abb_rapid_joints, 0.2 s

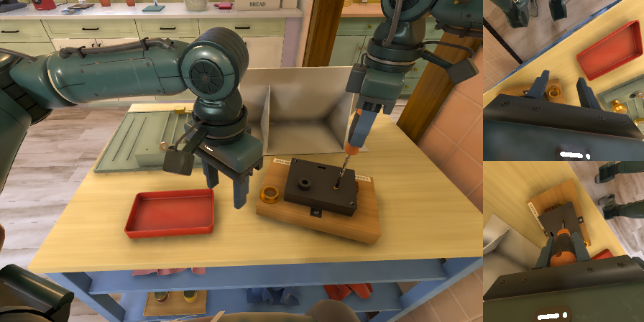R joints 114 17 -103 78 -67 90 -25, 502 -57 227, 0 0 -100, -99 13 0, 33. L joints 93 44 -79 126 99 -99 -119, 342 139 172, 2 0 -100, 39 92 1, 54. Torso joints 375. Base. Head 19 42. Camera 107 28 470, 70 25 -67, 33 -94 0
T_ROB_R: MoveAbsJ [113.9,17.1,-103.0,77.8,-66.8,89.8,-24.7], vmax, fine, tool0;
T_ROB_R: g_MoveTo 33.1;
T_ROB_L: MoveAbsJ [93.2,43.9,-78.8,126.4,99.0,-99.4,-119.3], vmax, fine, tool0;
T_ROB_L: g_MoveTo 54.2;
Set_torso [374.9];
Set_base [0.0,0.0,0.0];
Set_head [19.5,42.0];

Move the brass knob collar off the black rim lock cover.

T_ROB_R: MoveAbsJ [112.7,17.1,-102.1,77.5,-67.6,90.2,-51.9], vmax, fine, tool0;
T_ROB_R: g_MoveTo 0.0;
T_ROB_L: MoveAbsJ [93.3,43.8,-78.8,126.3,99.0,-99.4,-119.4], vmax, fine, tool0;
Set_base [-0.1,0.1,0.0];
Set_head [19.4,42.0];
